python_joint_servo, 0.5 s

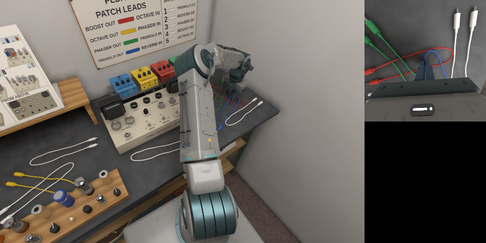R joints 21 61 -50 76 47 60 6, 479 -479 25, 1 -9 -100, -99 -15 1, 3. Torso joints 517. Base. Head -30 50. Camera -9 112 665, 56 -32 -76, -50 -87 0
arm.servo_j([0.361, 1.059, -0.873, 1.327, 0.813, 1.042, 0.108])
arm.gripper.move(0.003)
torso.move(0.517)
base.move(0.000, 0.000, 0.000)
head.move(-0.522, 0.866)

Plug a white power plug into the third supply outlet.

arm.servo_j([0.492, 1.168, -0.830, 1.034, 0.798, 1.145, 0.113])
arm.gripper.move(0.000)
